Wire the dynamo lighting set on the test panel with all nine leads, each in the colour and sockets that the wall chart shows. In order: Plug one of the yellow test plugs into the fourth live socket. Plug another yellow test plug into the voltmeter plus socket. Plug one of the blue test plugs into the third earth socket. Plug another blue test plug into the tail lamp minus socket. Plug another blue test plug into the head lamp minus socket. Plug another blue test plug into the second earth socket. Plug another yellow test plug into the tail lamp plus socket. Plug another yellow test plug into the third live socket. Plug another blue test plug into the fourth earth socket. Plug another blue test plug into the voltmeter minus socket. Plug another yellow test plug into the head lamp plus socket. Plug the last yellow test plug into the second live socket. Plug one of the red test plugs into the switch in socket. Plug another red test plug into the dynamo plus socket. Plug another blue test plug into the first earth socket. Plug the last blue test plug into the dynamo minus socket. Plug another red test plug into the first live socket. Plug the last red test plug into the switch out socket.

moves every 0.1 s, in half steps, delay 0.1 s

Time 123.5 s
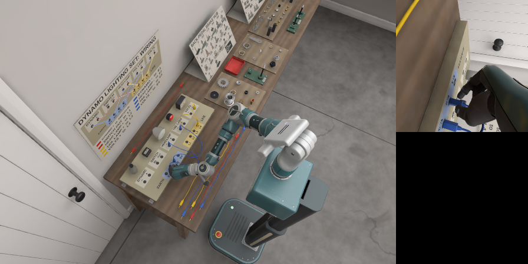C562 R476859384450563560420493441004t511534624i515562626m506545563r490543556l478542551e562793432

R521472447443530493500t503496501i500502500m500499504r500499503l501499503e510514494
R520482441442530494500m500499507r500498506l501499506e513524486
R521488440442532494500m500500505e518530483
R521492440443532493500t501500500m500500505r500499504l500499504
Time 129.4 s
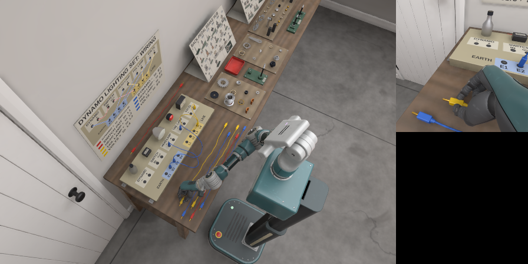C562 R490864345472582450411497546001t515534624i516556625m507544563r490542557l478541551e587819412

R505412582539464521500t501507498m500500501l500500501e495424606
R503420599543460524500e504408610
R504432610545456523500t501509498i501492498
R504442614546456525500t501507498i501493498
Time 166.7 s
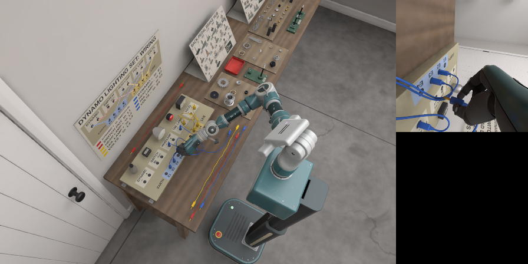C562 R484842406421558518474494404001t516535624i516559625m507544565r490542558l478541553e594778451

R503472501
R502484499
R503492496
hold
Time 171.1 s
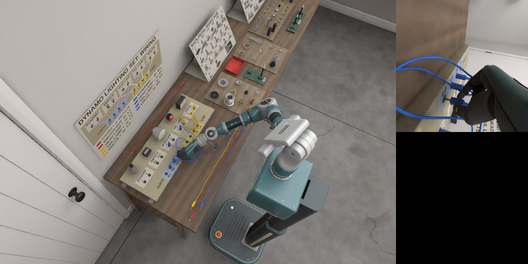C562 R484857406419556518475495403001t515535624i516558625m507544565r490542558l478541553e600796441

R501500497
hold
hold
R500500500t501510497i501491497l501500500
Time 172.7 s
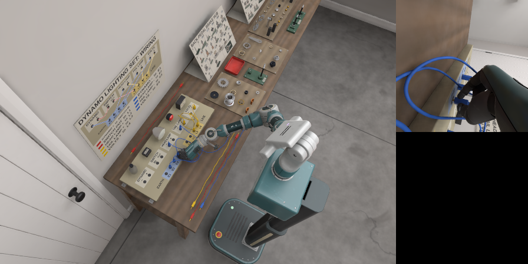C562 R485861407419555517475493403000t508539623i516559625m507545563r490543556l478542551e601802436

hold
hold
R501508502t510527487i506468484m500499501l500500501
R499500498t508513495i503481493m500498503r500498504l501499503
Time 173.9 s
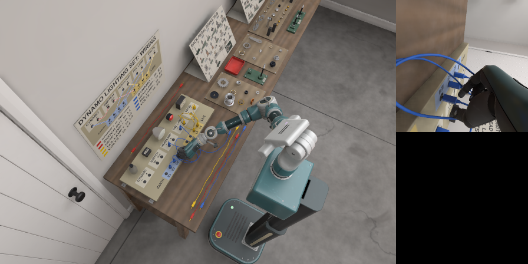C562 R484855406419556518474495404009t515530624i515564625m506543572r490540565l478540558e599794442

Rm500500502
Rt500503500i500497500
Rt500505500i501495500l500499500
Rt500505500
Rt500505500i501495500
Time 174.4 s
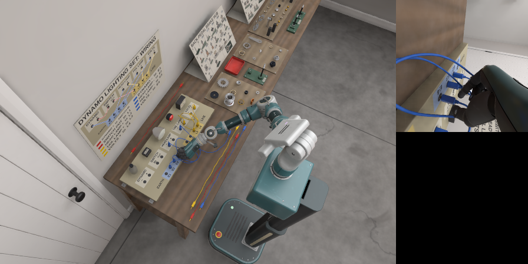C562 R484854406420556518474495404005t515532624i516561625m506543574r490540566l479539559e598793443

Rt500504500i500495500
Rt500504500i500495500
Rt500505500i500495500
Rt500501499i500498499
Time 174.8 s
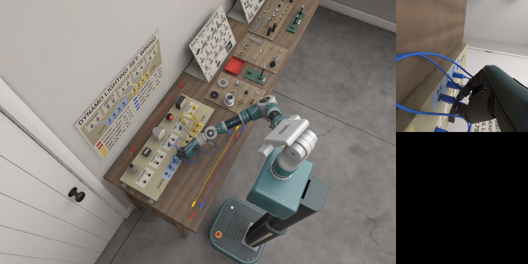C562 R484854406419556518474495404000t515537625i516556626m506543574r490540566l479539559e598793443

Rt501511496i502489496m500500499r500500498l500501499
Rt502521493i504480492m500500497r500500497l501500497
Rt503525490i505475489l501500497
R501502497m500500497r500500497l501500497
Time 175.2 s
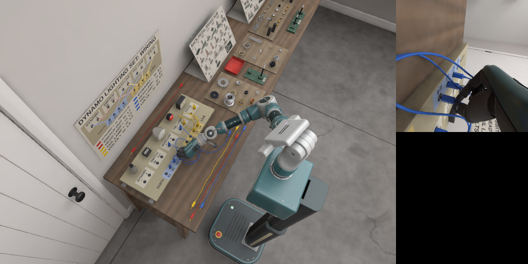C562 R483854406419556518474494404000t515538624i516554626m506543573r490540565l479539558e598793443

R502506499m500500497r500500497
R502510499m500500497r500500497l500500498
R503514501t503524490m500500497r500500497l500500498
R504518503
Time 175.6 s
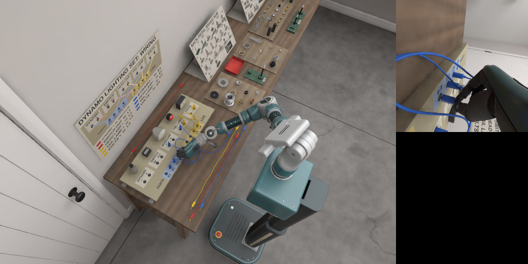C562 R483855406419556518474494404000t514539625i516553626m506543569r491540561l479539555e599794442

R503520505m500500497r500501497l500501498
R503524505
R503526505m500500497l500501498
Rm500501498r499501499l500501499
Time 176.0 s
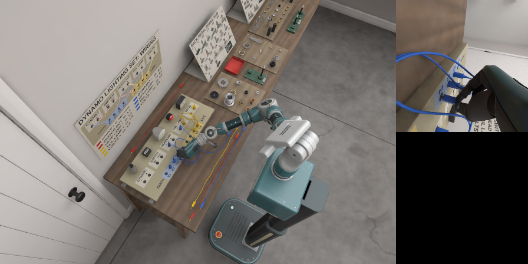C562 R484855406419555518475494403000t513539624i516554626m506544566r491541558l479540553e600797440

hold
hold
R500508500t504520491i504478490
R499500498t504508497i502491496m500499503r500500503l500500502
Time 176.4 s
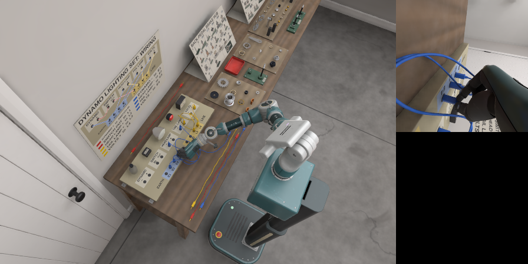C562 R484856406419555518475494403000t513540624i516554626m506544564r490541557l478541552e600797440

R499498498t502493500i499507499m500499507r500499504l500499504
R501498497t502488500i499512499m500499506r500499508l501498507
R509486495503498498500t501487500i498513499m500500503
R519470494504494495500t500492500i499509500m500500502
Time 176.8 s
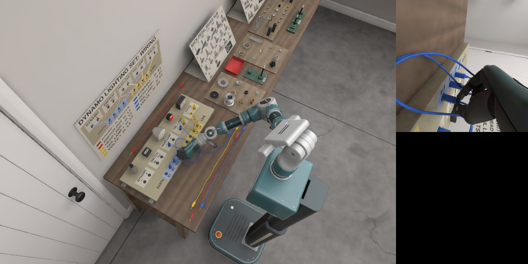C562 R484856407420557518474494404002t515534624i516559625m506543570r490540562l478540556e599795441

R532454500507488484500t500498500i499503500m500500502r500500502e491418549
R543448508513482474500i500499501m500500502r500500501l500500501e488400552
R555446520519476464500m500500502e498400545
R570454532523470455500m500500502
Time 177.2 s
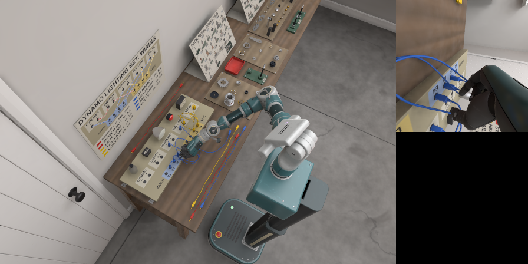C562 R490848407424563515482502402013t515527624i515568625m506543572r490540566l479539559e597780450

R581462542526466451500
R585474546526464449500
R584486547526464449500
R582494548526464449500
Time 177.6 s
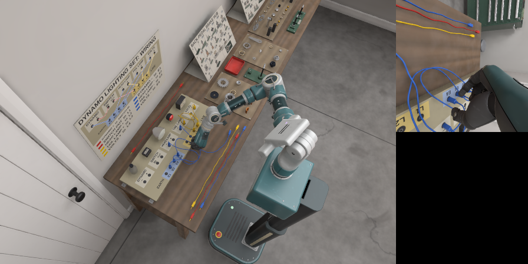C562 R506841415444582513508521403012t515527624i515566626m506543574r490540566l479539560e600766456

R583500550525464447500
R585506549525464447500
R584512547526462449500
R581520546526462449500
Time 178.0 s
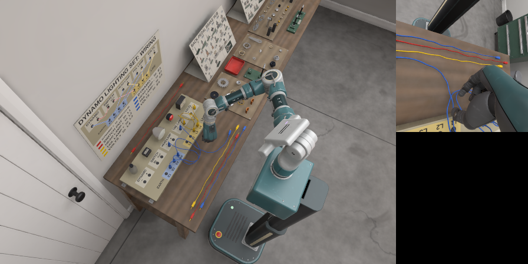C562 R524842426472594518541529413012t515527624i515566626m506543574r490540566l479539560e597761457

R580526545528464448500e460502497
R579534543528464448500e453508494
R573544540526462449500e444514490
R567554534525464447500e436526483
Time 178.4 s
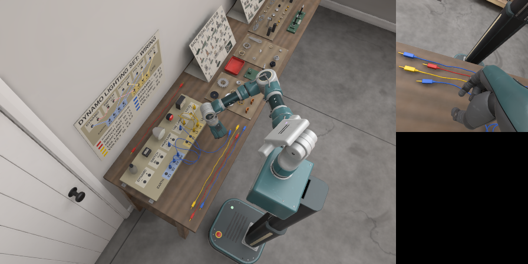C562 R542847437499594533571524433012t515527624i515566626m506543574r490540566l479539560e590761456

R553558525526466451500e430538477
R538562515522468458500
R524554505516476468500
R512538498508488482500
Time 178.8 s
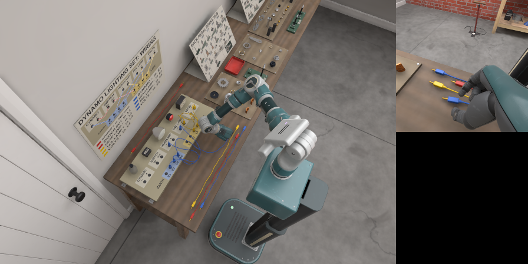C562 R554859444519584551590506456012t515527624i515566626m506543574r490540566l479539560e577768452

R505522497503496494500
hold
R503502496
R500498496500500500500
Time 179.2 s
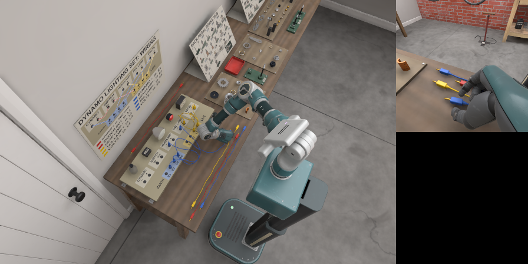C562 R555864444523580555592501461012t515527624i515566626m506543574r490540566l479539560e572772449

hold
R503500496500498500500
R508502498500496500500
R512504498499494498500
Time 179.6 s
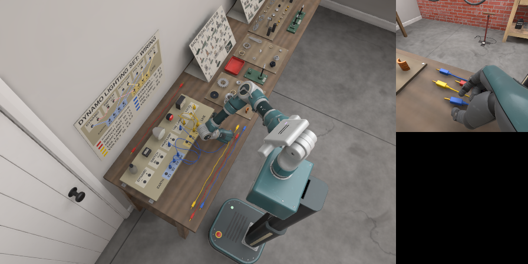C562 R555864444522580555592501462012t515527624i515566626m506543574r490540566l479539560e572772449

R512502498499492498500
R512502498500492500500
R512502498500492500500
R511506499
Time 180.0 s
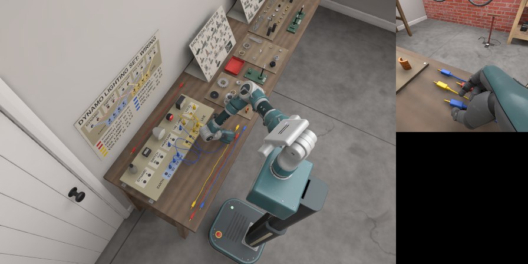C562 R558865444520581556594500466012t515527624i515566626m506543574r490540566l479539560e573772449

R505508497
R501510497
R500512496
R501512497
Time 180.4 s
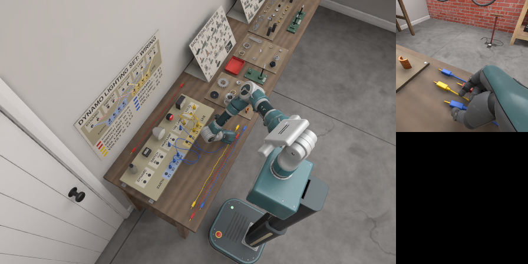C562 R559867444519581556595499468012t515527624i515566626m506543574r490540566l479539560e574773449

R501510497
R501510497
R501510497
R501512497
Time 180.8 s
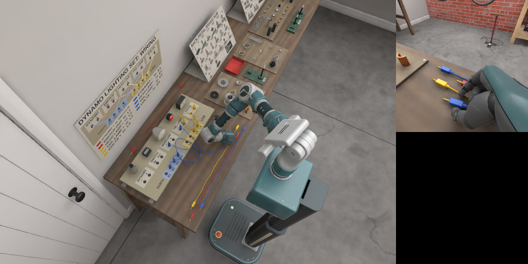C562 R559870444519581556595499468012t515527624i515566626m506543574r490540566l479539560e573775448

R501498497
hold
hold
hold
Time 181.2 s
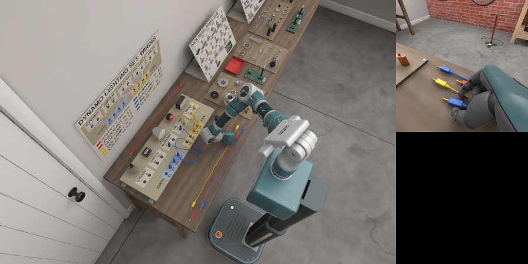C562 R559870444519581556595499468012t515527624i515566626m506543574r490540566l479539560e573775448

hold
hold
Rt500504500i500494500
hold
Rt499504500i500493499
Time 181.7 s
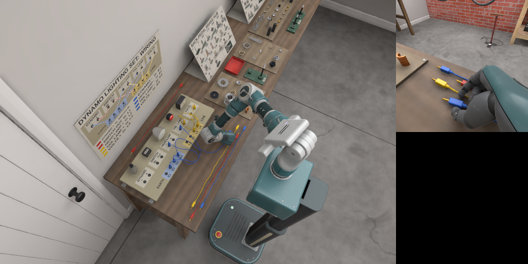C562 R559869444519581556595499468010t515529624i515565626m506543574r490540566l479539560e573775448

Rt500504500i501492499
Rt500504500
Rt500504500i501495500
Rt500502499i500497499
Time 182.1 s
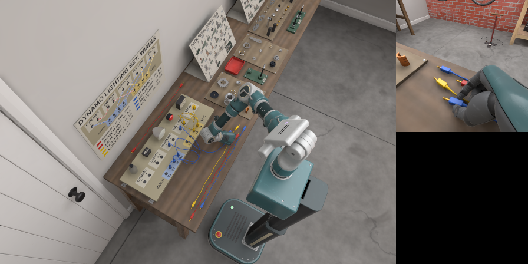C562 R559870444519581556595499468002t515533624i516558626m506543574r490540566l479539560e573775448

R502500499t500508498i501491497m500500499r500500498l500500498
Rt501514496i502485495m500500497r500500497l501500497
Rt502516495i503485494r500500497
Rm500500497r500500497l501501497
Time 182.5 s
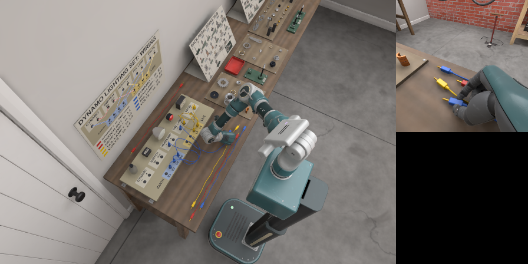C562 R559870444519581556595499468001t515534624i516556626m506543572r490540564l479539557e573775448

Rm500500497r500500497
Rt501515495m500500497r500500497l500500498
Rm500500497r500500497l500500498
hold
Rm500500497r500501497l500501498
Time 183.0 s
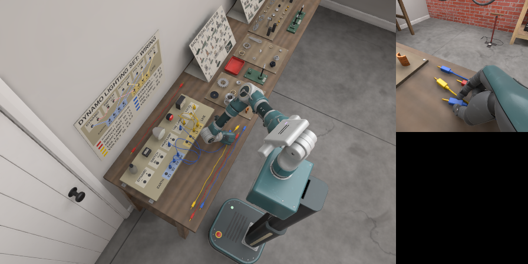C562 R559870444519581556595500468000t515534624i517556625m507543567r490540560l479540554e573775448

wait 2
R501500497m500501498r500501499l500501499
hold
R501502497
Rm500501499r499501499l500501499
hold
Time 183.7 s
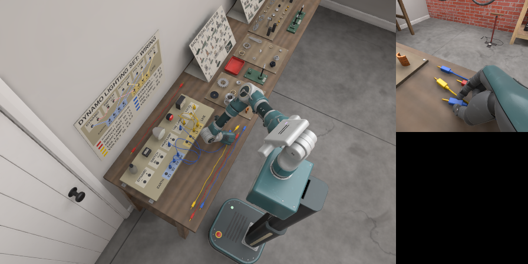C562 R559870444519581556595500468001t515535624i517556625m507544563r490542557l478541552e573775448

hold
R500488496498500501500
R498474492497504506500
R490450494494514517500
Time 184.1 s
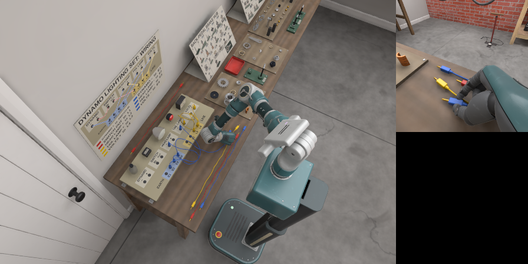C562 R559869444519581556595500468001t515535624i517556625m507545563r489542556l478542551e573775448

R481432499488524527500
R466426512482534538500
R454430521480538543500
R446436530480540546500
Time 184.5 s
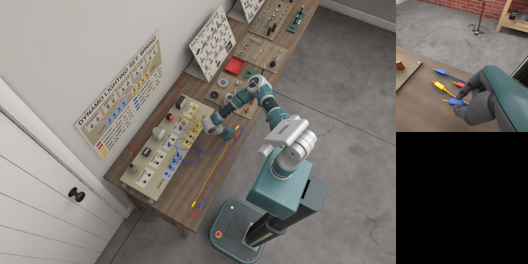C562 R554857444512588546588513454001t514535624i517556625m507545563r489542556l478542551e584765454

R442444535479540548500
R437452540479540548500
R437458540481540547500
R436462541480540546500
